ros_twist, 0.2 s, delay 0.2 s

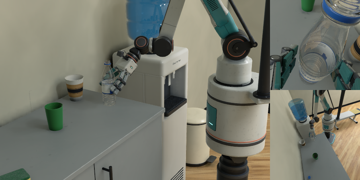R 616 -62 88, 70 31 -64, 41 -91 0, 78. Camera 825 1665 745, -17 -91 -36, -98 20 -3

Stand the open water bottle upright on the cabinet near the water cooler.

twist: {linear: {x: -0.007, y: -0.004, z: 0.004}, angular: {x: 0.00, y: 0.00, z: 0.00}}
gripper: {position: 0.111}
